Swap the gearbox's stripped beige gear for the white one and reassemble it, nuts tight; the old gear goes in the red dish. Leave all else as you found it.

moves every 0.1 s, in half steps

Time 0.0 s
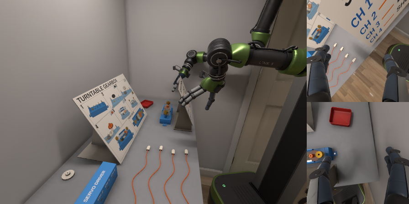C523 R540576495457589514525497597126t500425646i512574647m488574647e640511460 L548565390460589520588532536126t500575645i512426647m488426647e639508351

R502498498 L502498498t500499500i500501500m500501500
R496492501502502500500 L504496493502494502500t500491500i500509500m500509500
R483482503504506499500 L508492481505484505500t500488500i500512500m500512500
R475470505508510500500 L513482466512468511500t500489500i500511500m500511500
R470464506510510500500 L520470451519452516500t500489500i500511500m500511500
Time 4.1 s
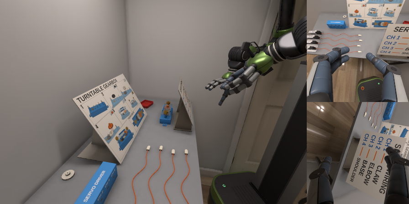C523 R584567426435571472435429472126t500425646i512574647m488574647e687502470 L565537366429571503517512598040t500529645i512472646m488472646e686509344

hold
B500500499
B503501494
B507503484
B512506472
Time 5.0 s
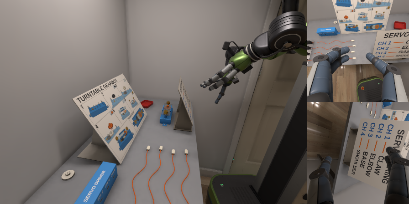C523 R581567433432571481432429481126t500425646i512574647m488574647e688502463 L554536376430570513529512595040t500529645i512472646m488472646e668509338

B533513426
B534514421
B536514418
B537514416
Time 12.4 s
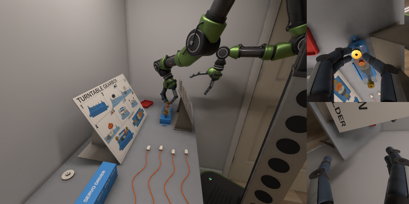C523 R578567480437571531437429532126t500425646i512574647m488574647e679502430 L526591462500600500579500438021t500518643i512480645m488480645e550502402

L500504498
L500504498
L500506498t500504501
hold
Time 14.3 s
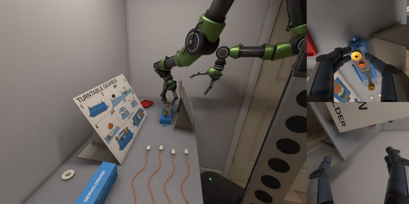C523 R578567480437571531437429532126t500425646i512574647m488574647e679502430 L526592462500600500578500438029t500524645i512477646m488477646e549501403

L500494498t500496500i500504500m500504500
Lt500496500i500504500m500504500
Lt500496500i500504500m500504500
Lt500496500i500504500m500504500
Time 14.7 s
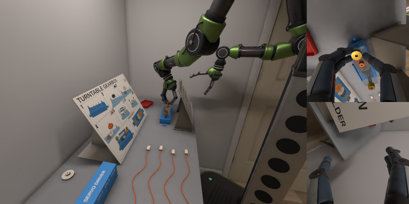C523 R578567480437571531437429532126t500425646i512574647m488574647e679502430 L526592462500600500578500438021t500520645i512481646m488481646e549501403

Lt500496500i500504500m500504500
L502500498500498500500t500496500i500499500m500499500
L502500498500468500500t500496500m500499500
L502500500500424500500t500493497i500507498m500506498
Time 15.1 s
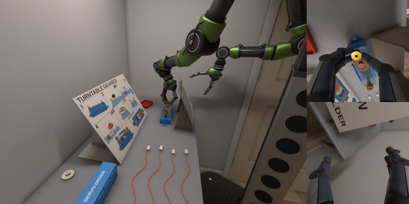C523 R578567480437571531437429532126t500425646i512574647m488574647e679502430 L527592462500600500581500441018t500516646i512481647m488481647e549502402

L500498500500386500500t500483491i500517494m500517494
L500498500500368500500t500473484i500525489m500525489
L500498500500364500500t500473484
L500496500502364500500t500473485m500523490
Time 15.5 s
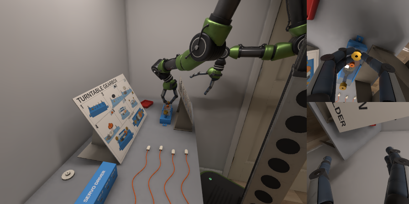C523 R578567480437571531437429532126t500425646i512574647m488574647e679502430 L527592463499600499599501517012t500514644i512485646m488485646e552506393

L500496500502364500500i500522490m500522490
L498496498502362500500
L498496498502362500500
L498496498502362500500
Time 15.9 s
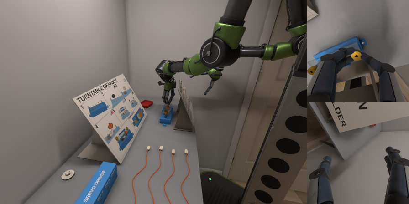C523 R578567480437571531437429532126t500425646i512574647m488574647e679502430 L526592463500600498556501583012t500514644i512485646m488485646e559510381

L498496498502370500500
L499496496502378500500
L499496496502396502500
L501496496504432503500
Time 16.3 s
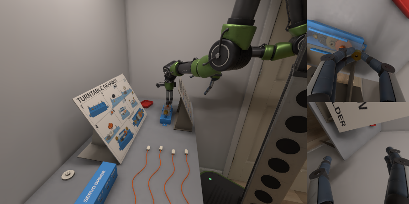C523 R578567480437571531437429532126t500425646i512574647m488574647e679502430 L526592463501600499490501599012t500514644i512485646m488485646e565511373

hold
hold
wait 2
L502498498500500500500
hold
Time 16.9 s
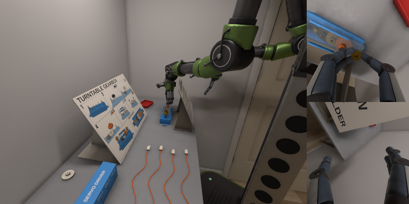C523 R578567480437571531436429532126t500425646i512574647m488574647e679502430 L526592463501600500482500598012t500514644i512485646m488485646e566511372

hold
hold
L503498496500504502500t500479490i500517493m500517493
L503496496500512502500t500493497i500506498m500506498
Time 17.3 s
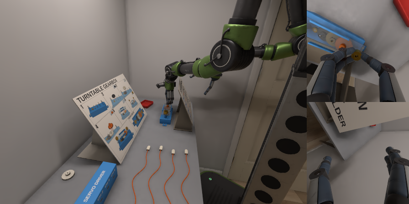C523 R578567480437571531436429532126t500425646i512574647m488574647e679502430 L526592463501600500482500598012t500514644i512485646m488485646e566511372

L505496495498544502500t500501500i500499500m500499500
L505496497500576502500t500502500i500498500m500498500
L505498497500608500500t500502500i500497500m500496500
L505498497500624500500t500502500i500496500m500495500
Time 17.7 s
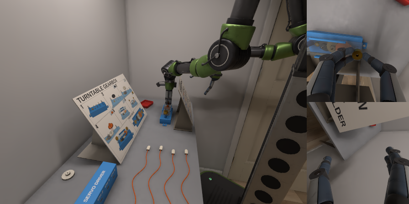C523 R578567480437571531437429532126t500425646i512574647m488574647e679502430 L526592463500600499517501599019t500518645i512482646m488483646e564511374

L502498498500632500500t500502499
L502498498502634498500m500498500
L500498500500636498500m500499500
L500498498500636498500t500501500
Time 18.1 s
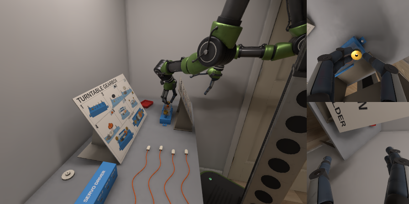C523 R578567480437571531437429532126t500425646i512574647m488574647e679502430 L527592463499600500581500558023t500520644i512479646m488480646e557509383

L500498498498636500500t500502501i500499500m500499500
L503498496498636500500t500502501m500498500
L501498494498636500500t500502501i500498500
L501496494498636500500t500502501m500499501
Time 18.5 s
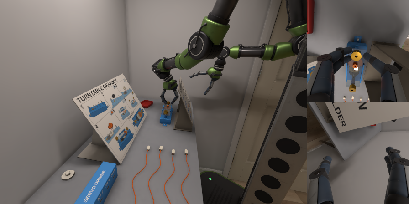C523 R578567480437571531437429532126t500425646i512574647m488574647e679502430 L527592462500600501596501472027t500522645i512478646m488478646e551504396

L501496494498608500500
L501496496498566500500
hold
hold
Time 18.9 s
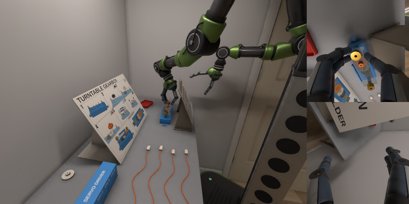C523 R578567480437571531437429532126t500425646i512574647m488574647e679502430 L527592462501600501579500438029t500523646i512477646m488478647e550502402

hold
hold
hold
Lt500495500i500504501m500506500
Li500510501
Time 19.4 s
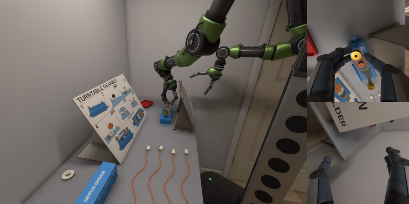C523 R578567480437571531437429532126t500425646i512574647m488574647e679502430 L527592462500600500578500438025t500521646i512479647m488480647e550502402

Lt500495500i500504500m500506500
Lt500495500i500506500m500501500
Lt500499500i500503499m500503499
Lt500495498i500506498m500506498
Lt500492496i500509496m500510496
Lt500489495i500511496m500512496
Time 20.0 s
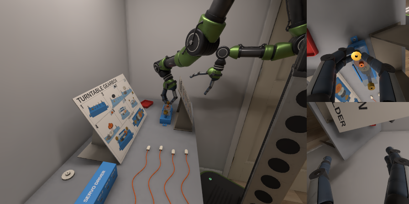C523 R578567480437571531437429532126t500425646i512574647m488574647e679502430 L527592462500600501579500438015t500515644i512484647m488483647e550502402

L500498498500490500500
L500498500500450502500i500511496
L500498500500408502500
L500498500500376500500t500494498i500507498m500507498
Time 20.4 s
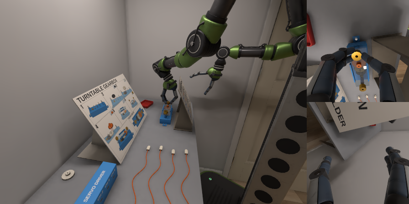C523 R578567480437571531437429532126t500425646i512574647m488574647e679502430 L527592463499600500591501458014t500515644i512485646m488484646e550503400

L500498500500366498500
L500498500500364498500t500492497i500507497m500508497
L500498500500364500500t500491497i500509497m500509497
L500498498502362500500t500489496i500510497m500510497
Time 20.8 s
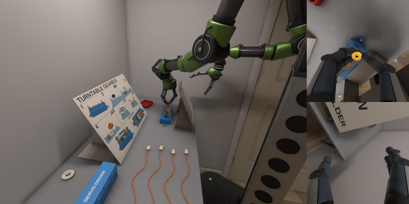C523 R578567480437571531437429532126t500425646i512574647m488574647e679502430 L526592463500600499590501543014t500516644i512485646m488484646e554507389

L500498498502362500500i500509497
L500498498502362500500
L500498498502364500500
L500498498502372502500
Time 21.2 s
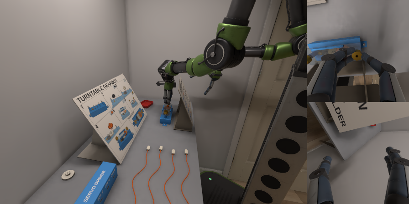C523 R578567480437571531437429532126t500425646i512574647m488574647e679502430 L526592463501600498531501595014t500516644i512485647m488484647e562510377

L501498496502382502500
L500498498502410502500
L502498498504448503500
hold
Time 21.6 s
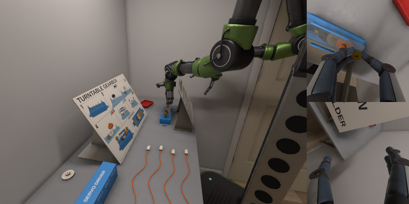C523 R578567480437571531436429532126t500425646i512574647m488574647e679502430 L526592463501600499484501599014t500516645i512485647m488485647e566511372

hold
hold
Lt500490496
L502498498500502500500t500495498i500504498m500504498
L502498498500512500500t500501500i500499500m500499500
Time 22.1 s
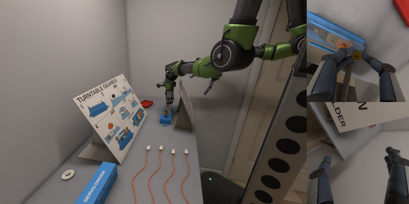C523 R578567480437571531436430532126t500425646i512574647m488574647e679502430 L526592463500600500483500598015t500516645i512485647m488484647e566511372

L502498498498542500500t500502500i500498500m500498500
L504498499498576502500t500503500i500497500m500497500
L504500499500606502500t500503500i500496500m500496500
L502500498502622500500t500505500i500494500m500495500
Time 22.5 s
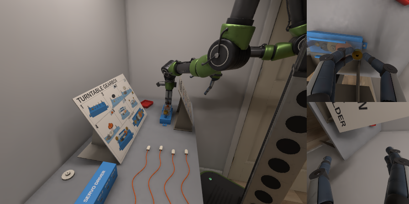C523 R578567480437571531437429532126t500425646i512574647m488574647e679502430 L526592463499600499526501596022t500520645i512481647m488481647e564511374

L502498498502632498500t500505500
L500496500500636498500t500503501i500497500
L500498498500636498500
L500498498500636498500
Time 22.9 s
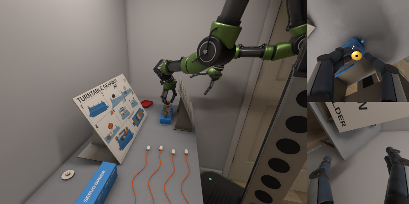C523 R578567480437571531437429532126t500425646i512574647m488574647e679502430 L526592463499600500587501549029t500524646i512477647m488478647e557509384

L501498496498636500500
L503498496498636500500
L501498494498636500500
L499498494498634500500
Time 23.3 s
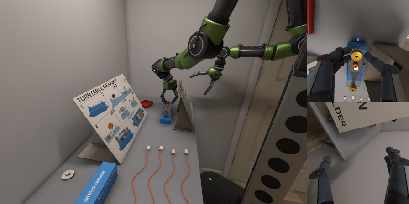C523 R578567480437571531437429532126t500425646i512574647m488574647e679502430 L527592463500600501596501472029t500524646i512477647m488478647e551504396

L499498496498608500500
L501498496498564502500
L500498498498526502500
hold
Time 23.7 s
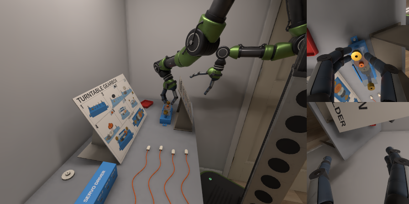C523 R578567480437571531437429532126t500425646i512574647m488574647e679502430 L527592462500600501579500438029t500524646i512477647m488478647e550502402

hold
Lt500498500i500501500m500501500
Lt500494500i500505500m500505500
hold
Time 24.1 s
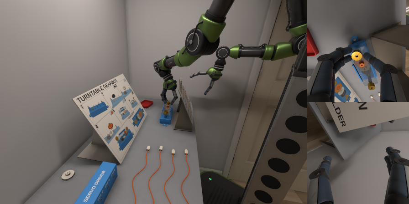C523 R578567480437571531437429532126t500425646i512574647m488574647e679502430 L526592462500600500579500438024t500521646i512480647m488480647e549501403

Lt500494500i500505500m500505500
Lt500495500i500505500m500505500
Lt500498499i500501499m500501499
Lt500496498i500503499m500504499
Lt500493497i500505498m500506498
Lt500491497i500506498m500508498
L500498498500472500500t500492497m500507497
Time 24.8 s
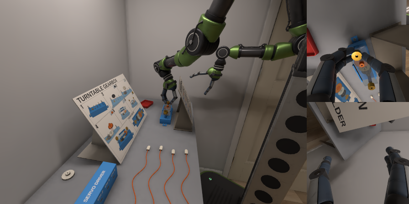C523 R578567480437571531437429532126t500425646i512574647m488574647e679502430 L526592462500600500579500438015t500516645i512484646m488483647e549501403

L500498498500430500500t500492497i500506498m500508497
L500498500500390500500
L500498500500370500500t500492497
L500496500500364500500t500490496i500506498
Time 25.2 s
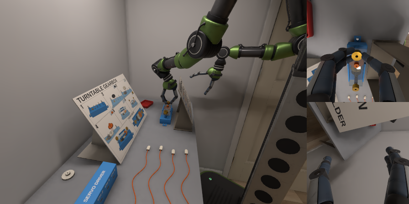C523 R578567480437571531437429532126t500425646i512574647m488574647e679502430 L526592463499600499599501485015t500516645i512485646m488484646e551504396

L500496500502362500500t500489496i500507498m500509497
L500498500502362500500t500488495i500508497m500510497
L500498500502362500500
L500498498502362500500
